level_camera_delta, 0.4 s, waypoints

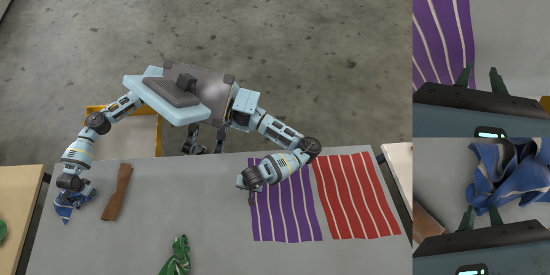R -675 1183 283, -1 100 1, -91 -1 41, 29. L 140 1092 267, 1 100 1, -97 0 26, 40. Base. Camera 2000, -4 89 45, 100 5 0

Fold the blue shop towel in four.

R497502501500500500487 L500500500 B500500500
